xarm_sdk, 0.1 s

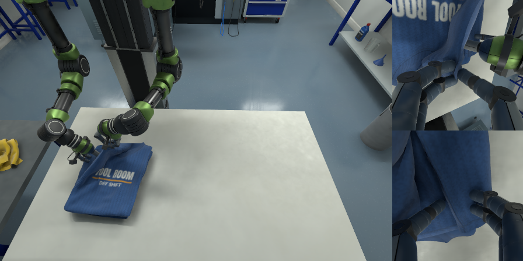R 406 -110 860, 0 -5 -100, 0 -100 5, 34, tips 0 -26 146, 12 25 146, -12 25 146. L 383 2 992, 0 -47 -88, 0 -88 47, 0, tips 0 8 143, 12 -11 145, -12 -6 145. Base. Camera 766 426 1677, -58 -6 -81, -11 99 0
right.set_servo_cartesian([406.4, -110.1, 860.4, 177.4, 0.0, 0.0])
right.set_gripper_position(227)
right.move_thumb(0.0, -26.1, 145.8)
right.move_index(11.5, 24.7, 146.4)
right.move_middle(-11.5, 24.6, 146.4)
left.set_servo_cartesian([383.1, 2.1, 991.5, 152.0, 0.2, 0.0])
left.set_gripper_position(0)
left.move_thumb(0.0, 7.9, 143.0)
left.move_index(11.5, -11.0, 144.7)
left.move_middle(-11.5, -6.2, 145.1)
base.move(0.0, 0.0, 0.0)

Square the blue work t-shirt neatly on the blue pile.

right.set_servo_cartesian([405.7, -115.6, 859.9, 177.2, -0.1, 0.0])
right.set_gripper_position(229)
right.move_thumb(0.0, -25.7, 145.8)
right.move_index(11.5, 25.5, 147.1)
right.move_middle(-11.5, 25.0, 147.0)
left.set_servo_cartesian([383.1, 2.1, 991.6, 152.0, 0.2, 0.0])
left.move_thumb(0.0, -6.0, 136.0)
left.move_index(11.5, -1.2, 140.7)
left.move_middle(-11.5, 5.5, 140.0)
base.move(0.1, 0.0, 0.0)
